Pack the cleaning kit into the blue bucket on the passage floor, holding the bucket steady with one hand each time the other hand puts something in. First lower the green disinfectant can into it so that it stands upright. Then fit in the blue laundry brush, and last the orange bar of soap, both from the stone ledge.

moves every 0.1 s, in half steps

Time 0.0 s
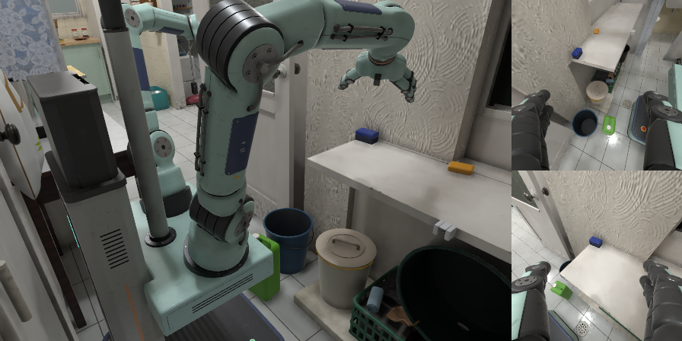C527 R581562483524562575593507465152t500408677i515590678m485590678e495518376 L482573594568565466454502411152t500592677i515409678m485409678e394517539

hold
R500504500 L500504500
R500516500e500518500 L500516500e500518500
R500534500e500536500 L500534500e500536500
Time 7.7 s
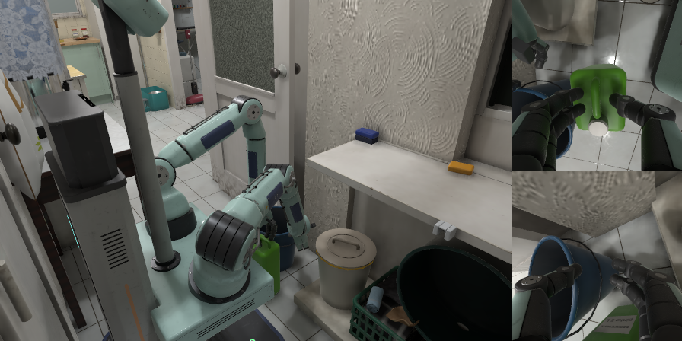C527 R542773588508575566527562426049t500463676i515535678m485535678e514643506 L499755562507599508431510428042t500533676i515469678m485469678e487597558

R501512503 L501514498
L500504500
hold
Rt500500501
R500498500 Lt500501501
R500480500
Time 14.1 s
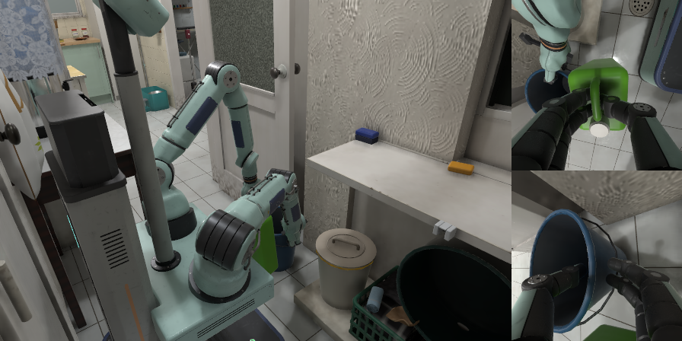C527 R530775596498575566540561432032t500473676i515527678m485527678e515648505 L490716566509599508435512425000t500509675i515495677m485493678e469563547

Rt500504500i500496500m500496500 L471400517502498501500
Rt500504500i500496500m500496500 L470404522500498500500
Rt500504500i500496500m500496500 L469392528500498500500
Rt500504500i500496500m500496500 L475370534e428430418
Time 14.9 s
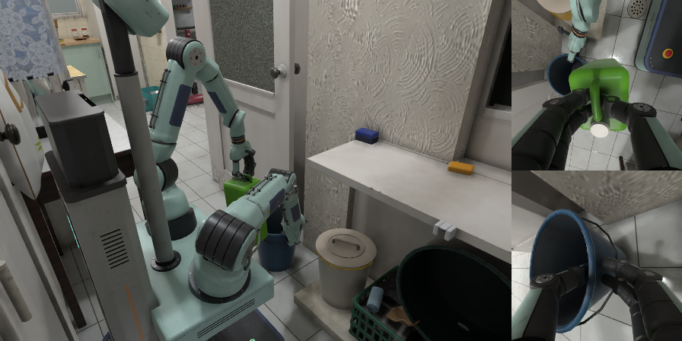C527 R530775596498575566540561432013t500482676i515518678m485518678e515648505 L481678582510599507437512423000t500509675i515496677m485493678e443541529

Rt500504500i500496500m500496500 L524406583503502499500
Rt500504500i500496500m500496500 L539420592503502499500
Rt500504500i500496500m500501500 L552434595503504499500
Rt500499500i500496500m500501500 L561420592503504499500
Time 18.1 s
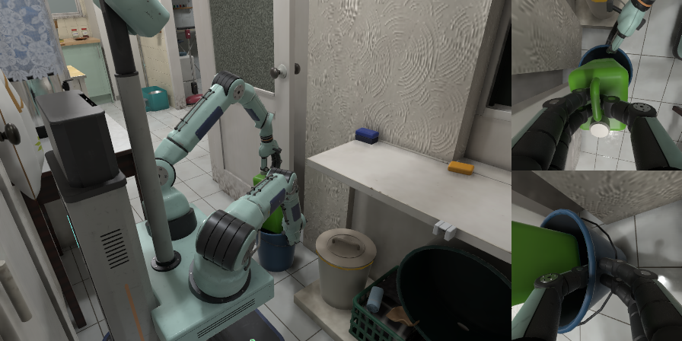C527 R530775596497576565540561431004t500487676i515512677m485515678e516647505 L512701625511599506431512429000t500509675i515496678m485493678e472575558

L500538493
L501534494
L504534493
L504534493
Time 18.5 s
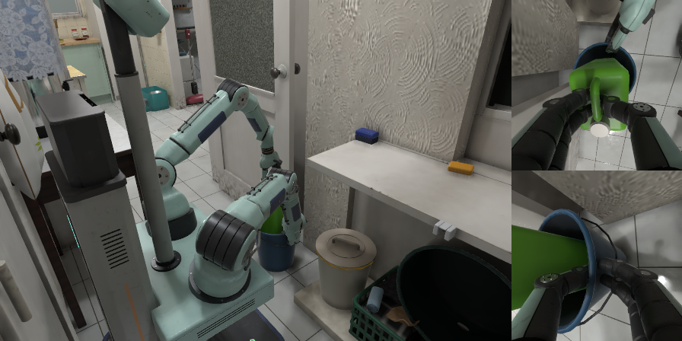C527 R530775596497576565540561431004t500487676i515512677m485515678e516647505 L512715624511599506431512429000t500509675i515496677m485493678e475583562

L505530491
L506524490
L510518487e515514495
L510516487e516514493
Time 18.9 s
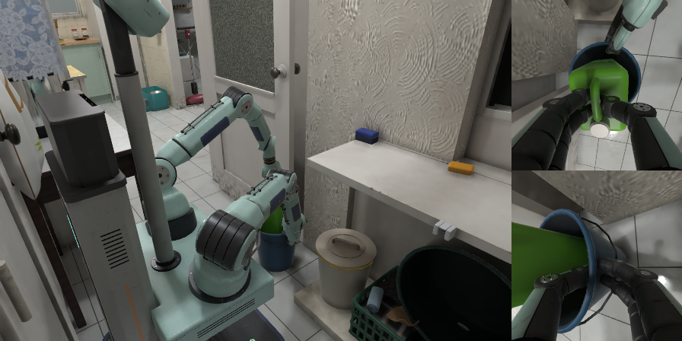C527 R530775596497576565540561431004t500487676i515512677m485515678e516647504 L515727622511599506431513429000t500509675i515495678m485493678e478591564

L510514487
L508510486
R500494500 L510508487
Ri500494498m500492497 L510506487
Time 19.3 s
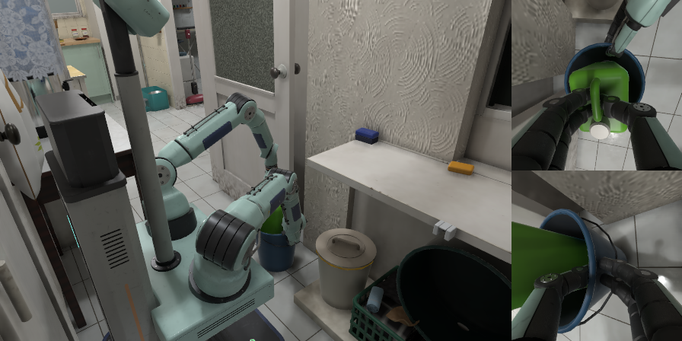C527 R530775596497576565540561431004t500488676i515513677m485516678e516647504 L517736620511599507431513429000t500509675i515495678m485494678e481597565

L510506487
L507502488
L506500490
L505500491
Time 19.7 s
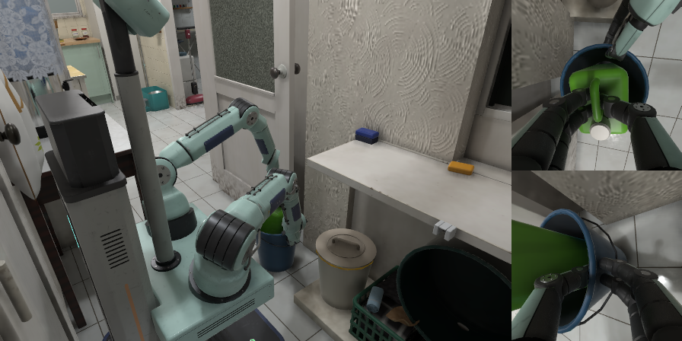C527 R531775596498576565540561431004t500488676i515513677m485516678e516647504 L518742618511599507431513429000t500509675i515495678m485494677e484602565

L505500491
L504498493
L503496495
L502496497
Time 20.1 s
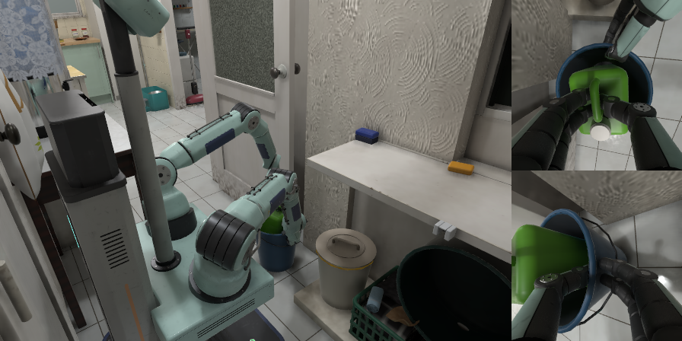C527 R531775596498576565540561431004t500488676i515513677m485516678e516647504 L519748618511599507431513429000t500509675i515495678m485494677e485607566

L500496496
L500494496
L500492496
L501486498
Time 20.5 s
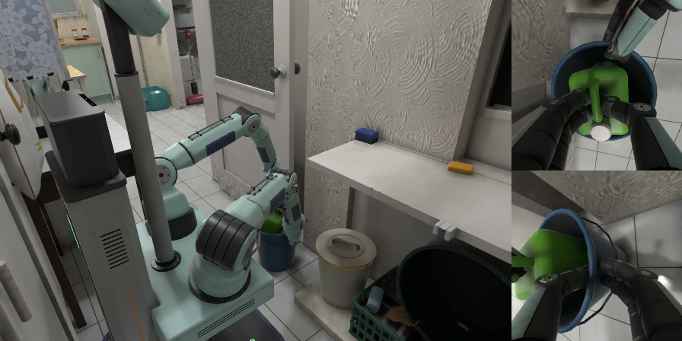C527 R531775595498576565540561431004t500488676i515513677m485516678e516647504 L519753618511599507431513429000t500509675i515494678m485494677e485611567

hold
hold
hold
L502476497
L502480497
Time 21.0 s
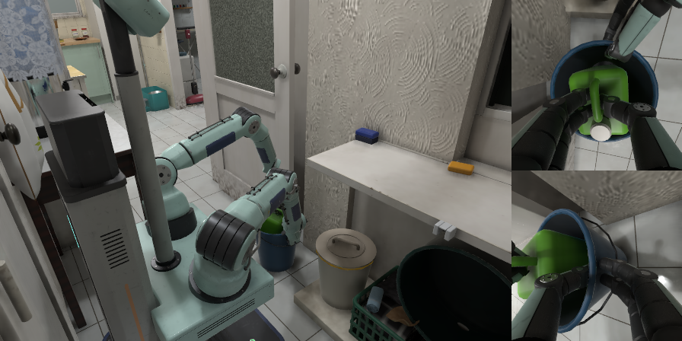C527 R531775596498576565540561431004t500488676i515513677m485516678e516647505 L519754618511599508431513429000t500509675i515494678m485494677e485612567

L500486496
L500486496
L501490494
Ri500494498m500491496 L500494493
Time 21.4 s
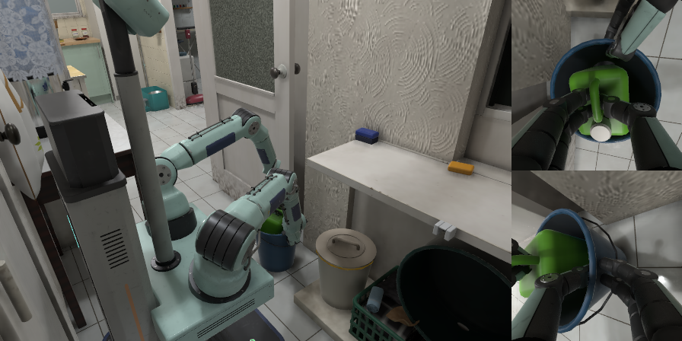C527 R531775595498576565540561431004t500488676i515513678m485516678e516647504 L519755618511599508431514429000t500509675i515495678m485495677e485613568

L498494492
L498494492
hold
hold
L500518493t500487494i500511495m500510496
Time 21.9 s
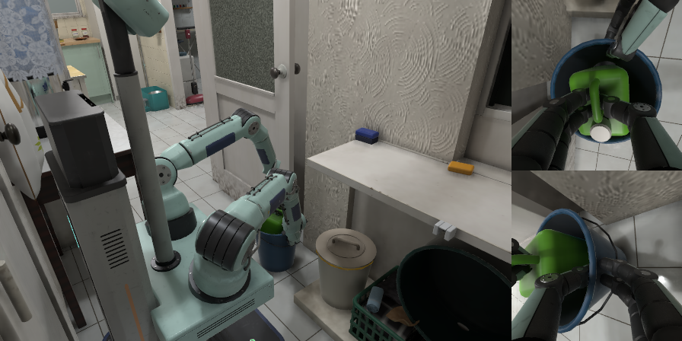C527 R531775595498576565540561431004t500488676i515513678m485516678e516648504 L519755619512599508431514429000t500508675i515495678m485495676e485613568

L500512493t500500501i500501500m500501500
L496506491t500501501i500499500m500499500
L496506491t500501500
Lt500502500i500499499m500499499
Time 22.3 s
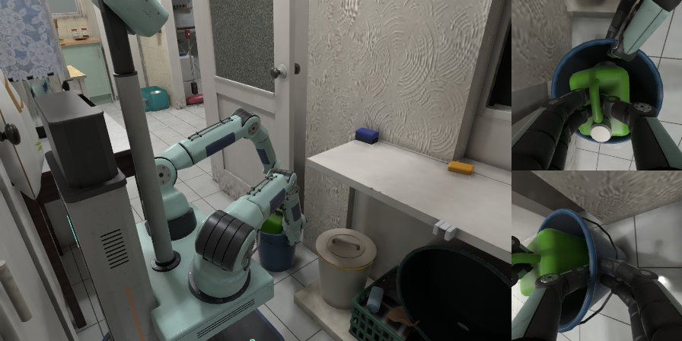C527 R531775595498576566540561432004t500488676i515513678m485516677e516648504 L519755619512599508431514429000t500509675i515493679m485493677e485614568

L496506491
L495504490t500505500i500495499m500495499
Lt500511501i500487500m500488501
Lt500516501i500483500m500482501
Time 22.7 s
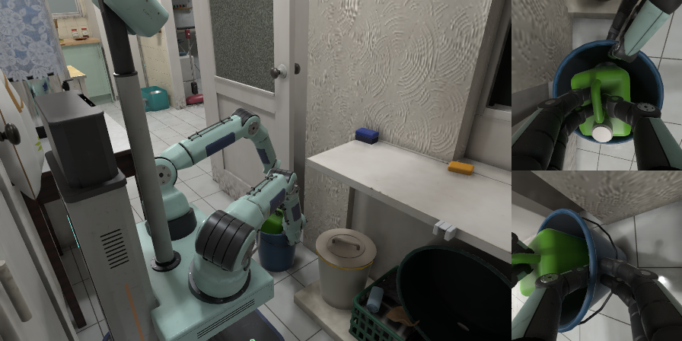C527 R531775595498576566540561431004t500488676i515513678m485516677e516648504 L520754619513599508431515429001t500514675i515490678m485491676e485613568

L493504493t500518501i500480499m500485501
Lt500518501i500489500m500490501
R499496502 Lt500514500i500497500
Lt500510501
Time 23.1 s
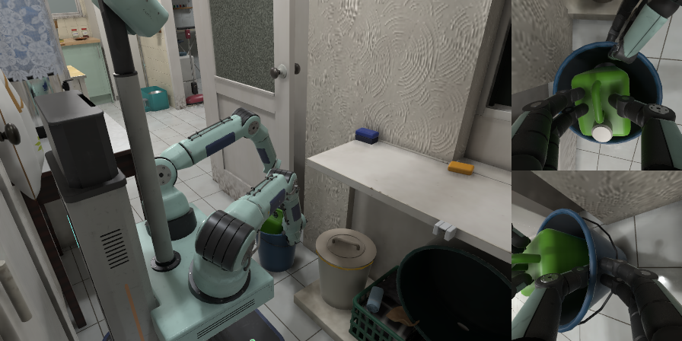C527 R531775595498575566540561432004t500488676i515514678m485516677e516648504 L520754618512599508431514429037t500533675i515471678m485474678e485613568

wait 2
Lt500502501
Lt500501502
Lt500500502
Lt500505501i500495500m500495500
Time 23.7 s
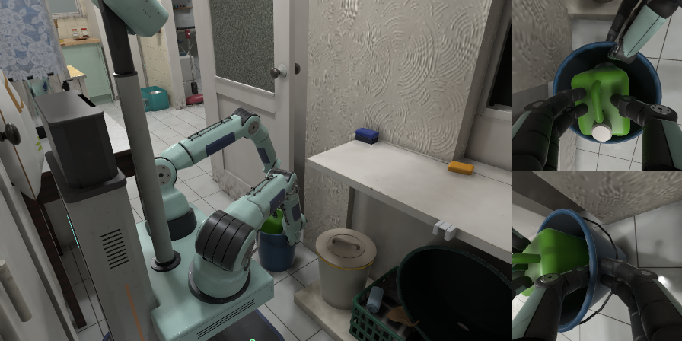C527 R531775595498575566540561432004t500488676i515514678m485516677e516648504 L520753618512599507431514429039t500535677i515473678m485474678e485613568

L493496493t500509501i500491501m500491500
L493474493t500514500i500489500m500488500
L494442494497500498500t500512500i500488500m500488500
L496416495494498494500t500508499i500488500m500488500e478428494
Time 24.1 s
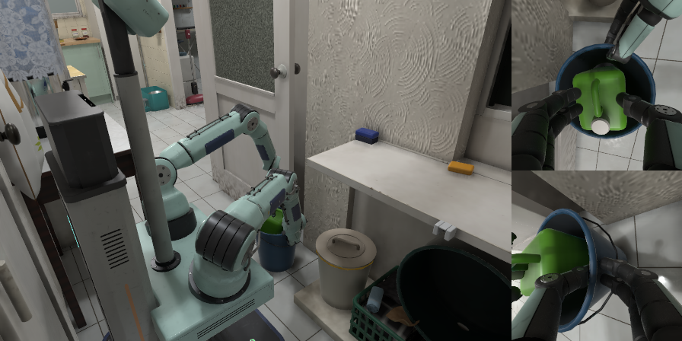C527 R531775595497575566540561432004t500488676i515514678m485516677e516648504 L519747618513599507431514429061t500547677i515463678m485462678e483607568

L498402492491494485500t500507500i500488500m500488500
L501398484484490476500t500508500i500488500m500488500
L502394482480488471500t500509500i500488500m500488500
L506394478480486471500t500510500i500488500m500488500
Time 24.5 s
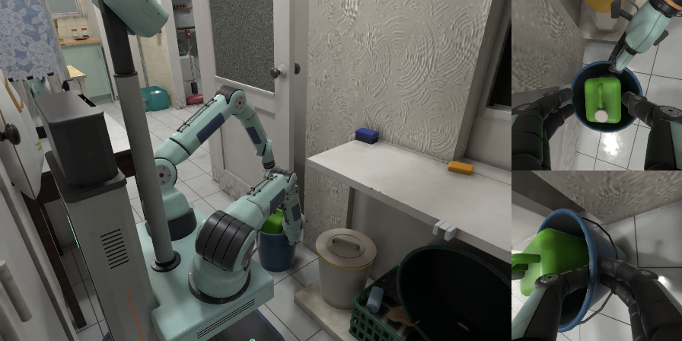C527 R531775595497575566540561432004t500488676i515514678m485516677e516647504 L520729615525597501437517424082t500555677i515450678m485450678e469588571

L510394476479484473500t500509500i500490500m500490500
R499496502 L511394474478484475500t500505500
L514394473479484477500t500501500
L518396471478484479500
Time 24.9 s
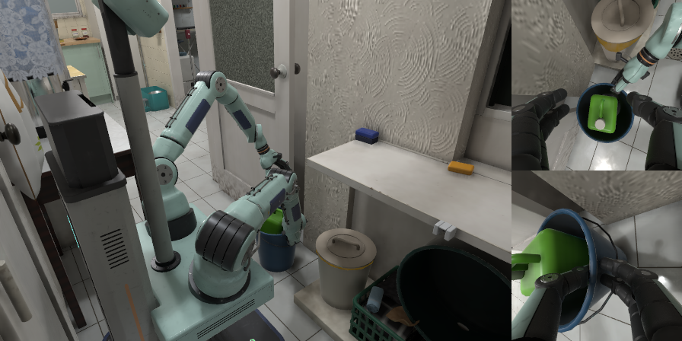C527 R531775595498575566540561432004t500488676i515514678m485516677e516648504 L523703610546588491451517414102t500564677i515439678m485439678e453573572

L522398469478484482500e459448479
L523398470480482483500e466450472
L528398466481482486500
L529400468482480487500
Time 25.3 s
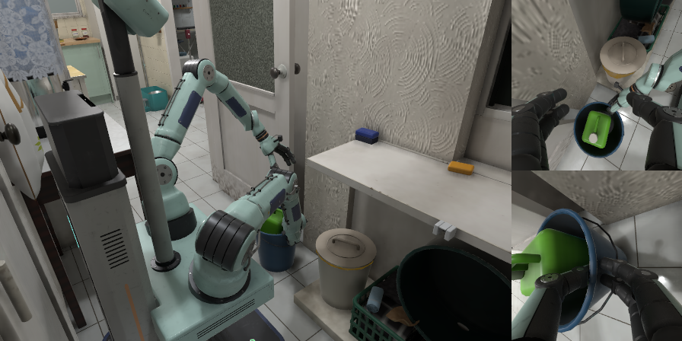C527 R531775595497575566540561432004t500488676i515514678m485516677e516648504 L529681603558580486465509407102t500563677i515439678m485439678e445562567

L533400466483480489500
L537402464484480492500
L539404463485478493500
L542404462487478494500
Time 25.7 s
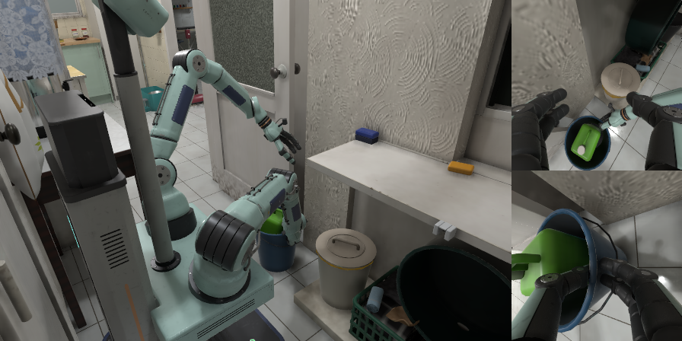C527 R531775595497575566540561432004t500488676i515514678m485516677e516648504 L536662596564575487478501402102t500563677i515439678m485439678e439553557

L545404462488476497500
L550408461489476498500
L554412458490476501500
L556416459492474502500
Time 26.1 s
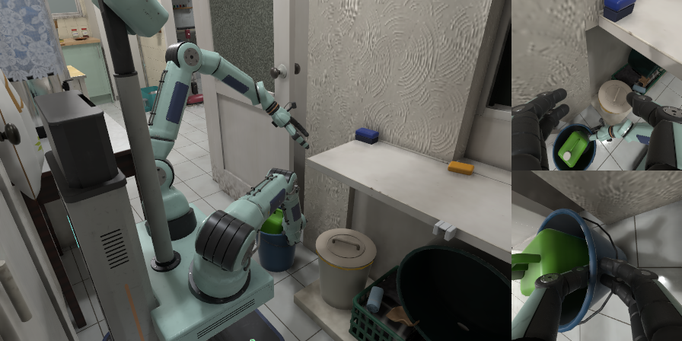C527 R531775595497575566540561432004t500488676i515514678m485516677e516648504 L547640588568573493498492400102t500563677i515439678m485439678e438546546

L559420461493474503500
L561428462495474504500
L565434463497474505500e548490422
Ri500492497 L572436460499472506500
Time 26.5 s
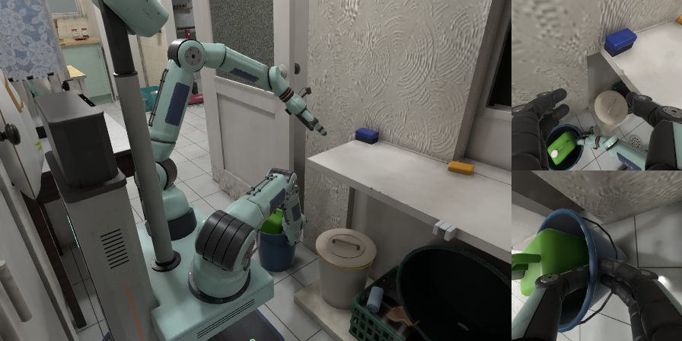C527 R531775595497575566540561432004t500488676i515514678m485516677e516648504 L560624580566575503518488402102t500563677i515439678m485439678e445542531

L580440458500470507500
L585446458500468507500
L588454460502468508500e587536424
L586464464504470509500e582544447
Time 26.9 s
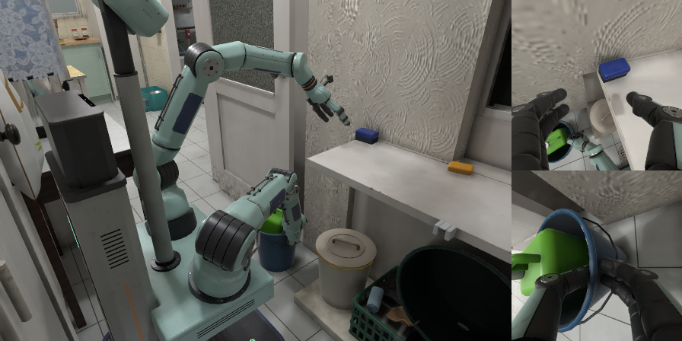C527 R531775595497575566540561432004t500488676i515514678m485516677e516648504 L577613572559579516540489409102t500563677i515439678m485439678e462547513

L580476470506472509500e580552465
L573484473506474509500e578558473
L568490478507478507500
L558494482506480506500
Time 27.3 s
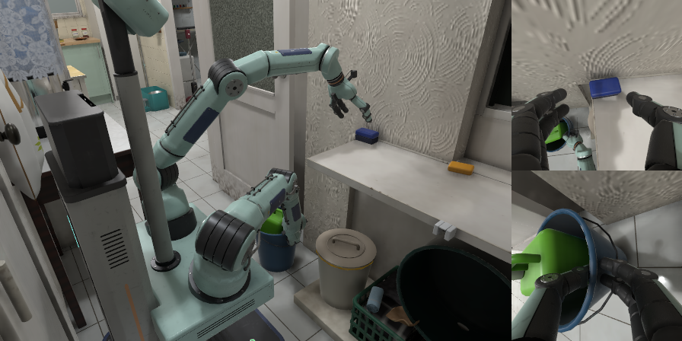C527 R531775595497575566540561432004t500488676i515514678m485516677e516648504 L593609566549582530557496418102t500563677i515439678m485439678e479559507

L547498485505484503500
L532500489503490502500
L515500495502496501500
hold
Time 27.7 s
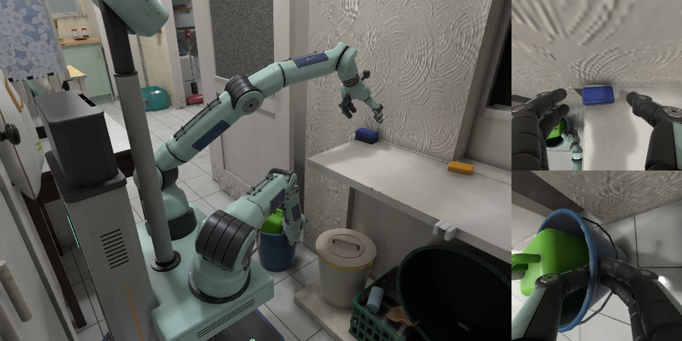C527 R531775595497575566540561432004t500488676i515514678m485516677e516647504 L600609564544582536564500423102t500563677i515439678m485439678e489569507

hold
hold
L506514501
L511528505500498500500
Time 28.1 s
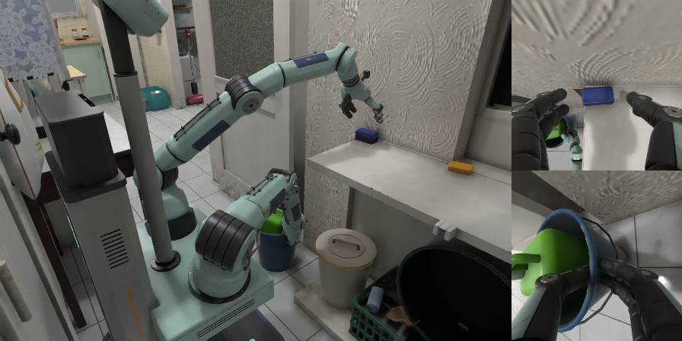C527 R531775595498575566540561432004t500488676i515514678m485516677e516648504 L601609564544582536563500423102t500563677i515439678m485439678e489570507

L514542508
L512542507
L510542506
L509540505
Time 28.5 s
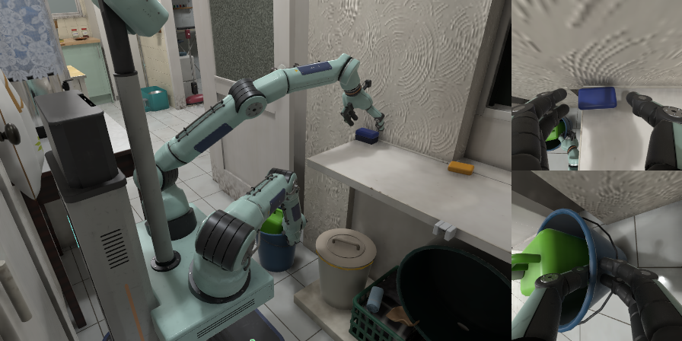C527 R531775595497575566540561432004t500488676i515514678m485516677e516648504 L603619566544582536564500423102t500563677i515439678m485439678e491573507

L507540504
L507538504
L505532503
L504526505
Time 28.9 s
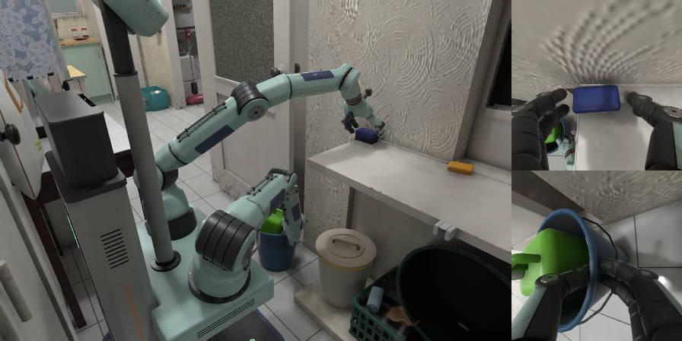C527 R531775595497575566540561432004t500488676i515514678m485516677e516647504 L605627567544582536564500423102t500563677i515439678m485439678e493575507

hold
Rt500505498 L500504500
hold
hold
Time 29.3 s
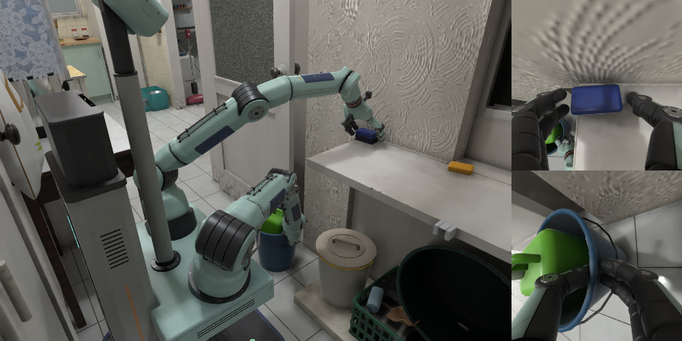C527 R531775595498575566540561432004t500488676i515514678m485516677e516648504 L605628567544582536564500423102t500563677i515439678m485439678e493575507

Lt500497500i500502500m500501500
Lt500493500i500505500m500504500
Lt500494500
Lt500497500i500505500m500504500
Li500505500m500504500
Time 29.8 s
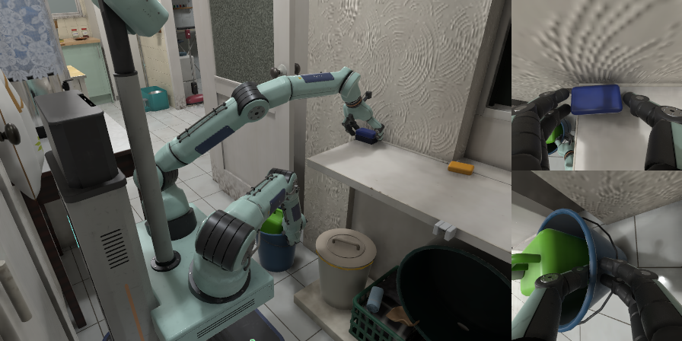C527 R531775595497575566540561432004t500488676i515513678m485516677e516648504 L605628567544582536564500423091t500557677i515444678m485443678e493575507

Lt500499500i500505500m500505500
Li500505500
Lt500497500i500505500m500505500
Lt500497500i500505500m500505500
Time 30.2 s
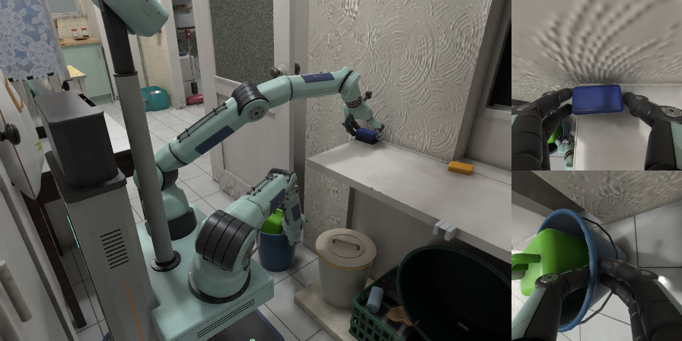C527 R530775595497575566540561432004t500488676i515513678m485516677e516648504 L605628567544582536564500423084t500556677i515449678m485448678e493575507

Lt500496500i500505500m500505500
Lt500496500i500501500m500505500
Lt500501500m500505500
Lt500497500i500503500m500502500
Lt500491499i500508499m500506499
Lt500483498i500512498m500510498
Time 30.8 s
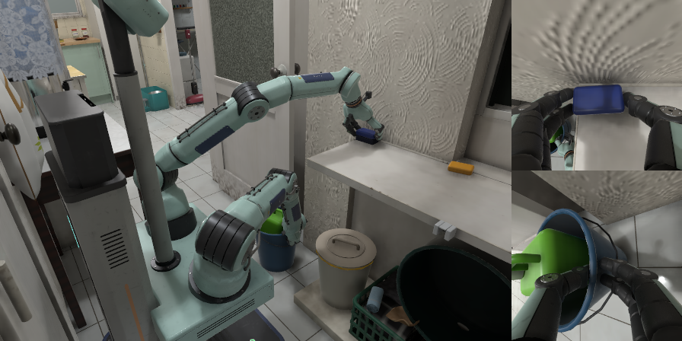C527 R530775595497575566540561432004t500488676i515513678m485516677e516648504 L605628567544582536564500423079t500554677i515452678m485452678e493575507

Lt500482498i500512498m500512498
L500496500t500482498i500514499m500513499
L497478501m500513499
L492458502
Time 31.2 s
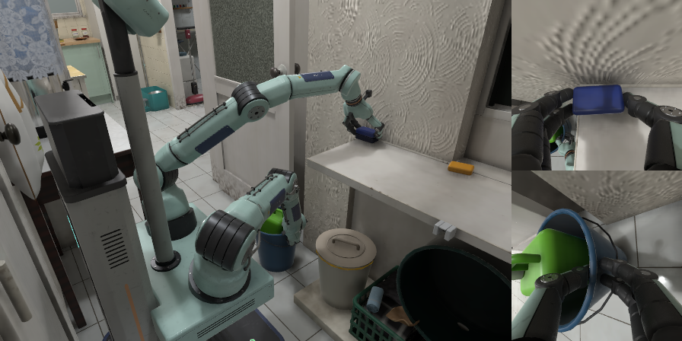C527 R530775595497575566540561432004t500488676i515513678m485516677e516648504 L605626567544582536564500423078t500553677i515452678m485452678e493575507

L468442511502498501500
L442442521
L418456527501498503500
L403478532500498504500
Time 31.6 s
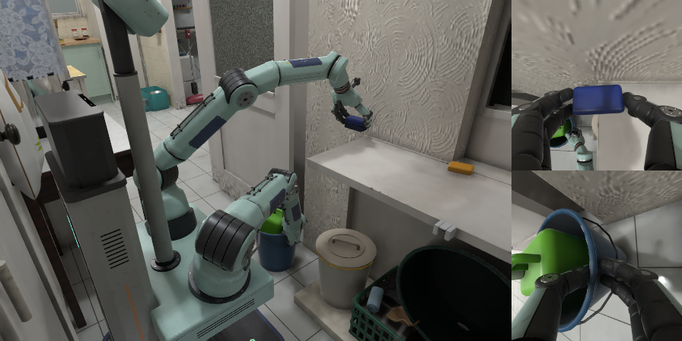C527 R530775595497575566540561432004t500488676i515513678m485516677e516648504 L591616572542582538565501424078t500553677i515452678m485452678e484565506

L400502532500498504500
L399522534500496504500
L404540530
L409550529501498506500
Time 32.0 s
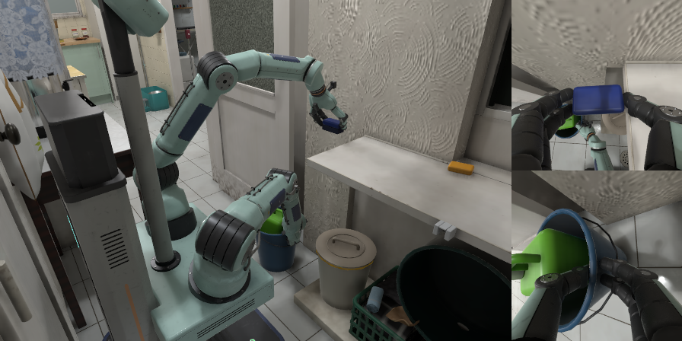C527 R530775595497575566540561432004t500488676i515513678m485516677e516648504 L570622579540583538566502425078t500553677i515452678m485452678e470551504

L415560527501498506500
L419568525501496506500
L421572524
L425576522501498503500
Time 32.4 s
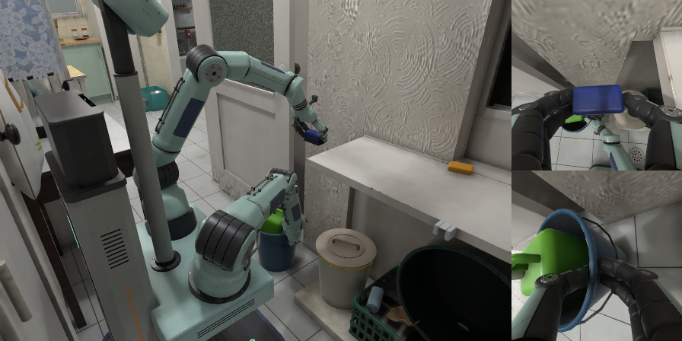C527 R530775595497575566540561432004t500488676i515513678m485516677e516648504 L553636584538584539567505426078t500553677i515452678m485452678e462546505

L430580522501498503500
L432582522502496504500
L435584521502496504500
L436586519
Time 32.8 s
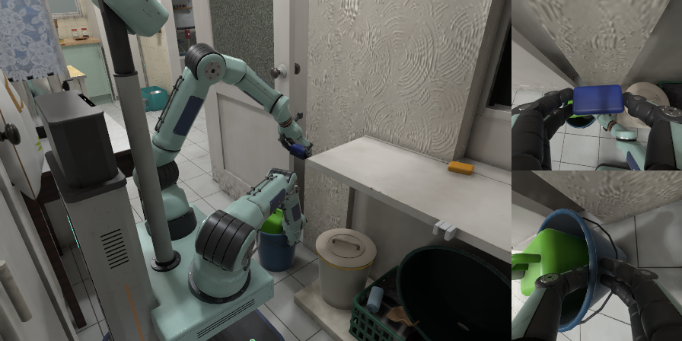C527 R530775595497575566540561432004t500488676i515513678m485516677e516648504 L539655589535584541569507428078t500553677i515452678m485452678e461546509

L439588519501498503500
L440590517502498504500
L443590516503498502500
L445592517503498502500
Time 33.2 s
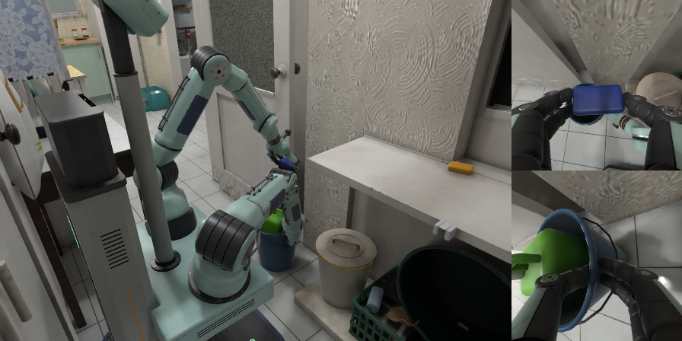C527 R530775595497575566540561432004t500488676i515513678m485516677e516648504 L528672593533584543569509429078t500553677i515452678m485452678e464548517

L447594517
L449594513502498501500
L449594513502496501500
L452596513503498502500
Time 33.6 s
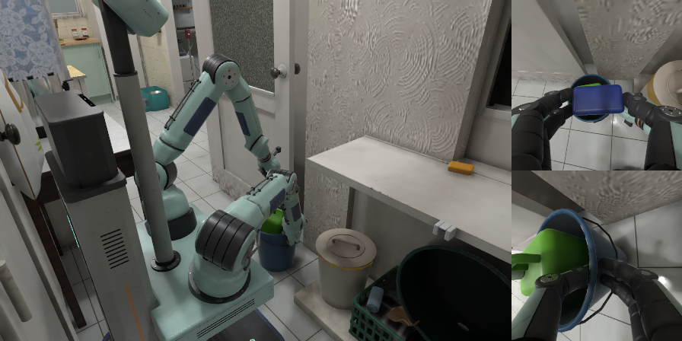C527 R530775595497575566540561432004t500488676i515513678m485516677e516648504 L517692596531584545571511430078t500553677i515452678m485452678e470556530

L454598514503498502500
L457598513e542568557
L458598511503498499500e545576553
L460600511504498500500
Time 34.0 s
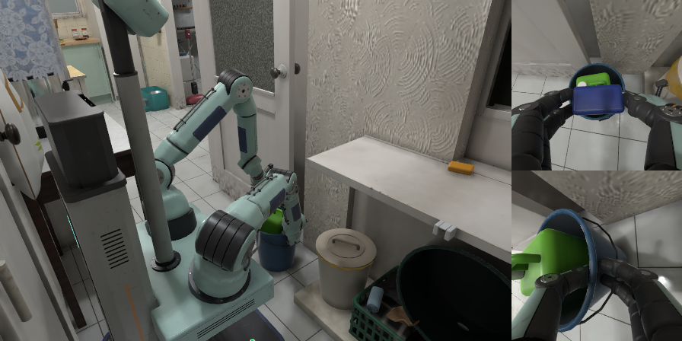C527 R530775595497575566540561432004t500488676i515513678m485516677e516647504 L506716599529583548572514432078t500553677i515452678m485452678e479570542

L462600512504498500500
L465596511504498500500
L471586508
L478572505502500501500e525574525
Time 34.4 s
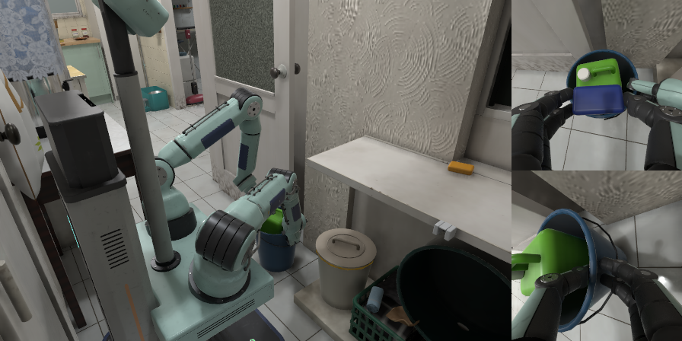C527 R530775595497575566540561432004t500488676i515513678m485516677e516647504 L500736601528582550572516433078t500553677i515452678m485452678e487590552

L483552504502500501500
L489536503
L493518503
hold
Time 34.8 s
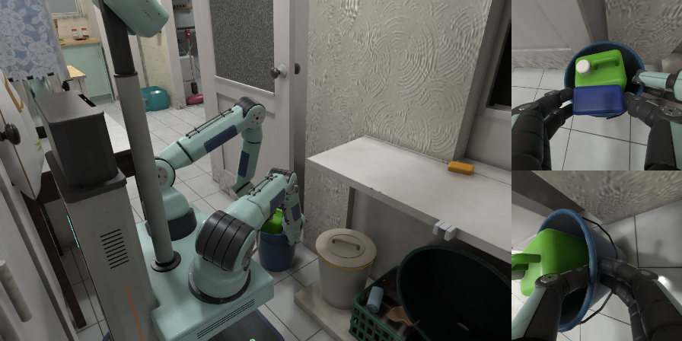C527 R530775595497575566540561432004t500488676i515513678m485516677e516647504 L498743602528581551572517433078t500553677i515452678m485452678e490599554

L501498498
hold
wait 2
L503514502
L507534504500498500500
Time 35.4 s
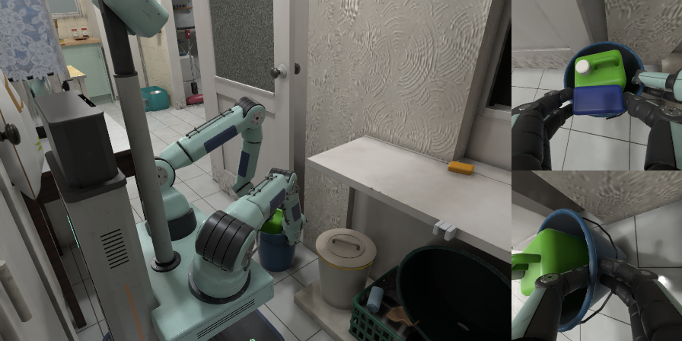C527 R530775595497575566540561432004t500488676i515513678m485516677e516648504 L498744602528581551572517433078t500553677i515452678m485452678e490600555

L507550507
L507554507501498498500
L507550507e513552506
L506542506e510544504
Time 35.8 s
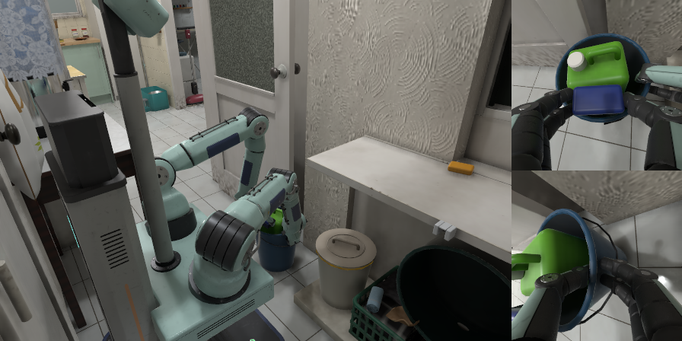C527 R530775596497575566540561432004t500488676i515513678m485516677e516647504 L500755604528581551573517434078t500553677i515452678m485452678e493611556

L503534502e508534503
L502530501e505530503
L503530502e505530503
L501530503e501530506
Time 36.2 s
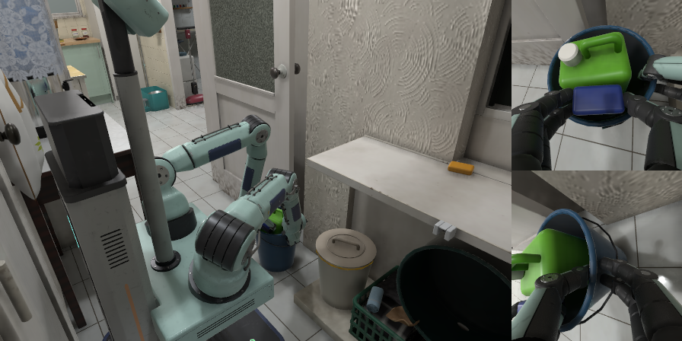C527 R530775596497575566540561432004t500488676i515513678m485516677e516648504 L501761604528581551573517434078t500553677i515452678m485452678e494618557

L502528501e503526502
L502524501
L502512501
hold
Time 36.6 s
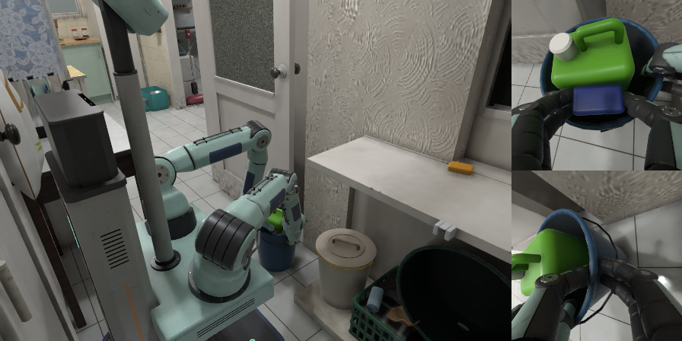C527 R530775596497575566540561432004t500488676i515513678m485516677e516648504 L501767605528581551573517434078t500553677i515452678m485452678e495623557

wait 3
Lt500491499i500507499m500506499
Lt500501500i500501500m500501500
Li500499500m500499500
hold
Lt500499500i500499500m500499500
Lt500501500i500499500m500499500
Lt500505500i500494500m500494500
